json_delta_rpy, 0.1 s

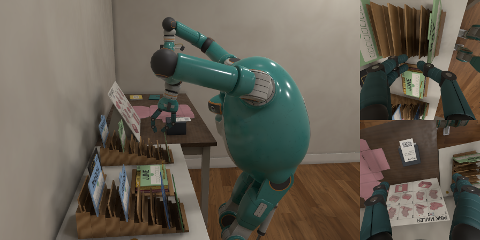R 386 -343 367, 1 0 -100, 0 100 0, 126, tips 0 -75 146, 12 74 147, -12 74 147. L 392 22 153, 22 2 -98, -97 -12 -22, 18, tips 0 2 142, 12 -33 147, -12 -32 147. Base. Camera 285 1313 576, 2 -96 -28, -100 -3 1

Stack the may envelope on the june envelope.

{"left": {"position": {"x": -3.9, "y": -11.2, "z": -1.8}, "rotation": {"roll": 0.3, "pitch": -0.6, "yaw": 0.1}}}
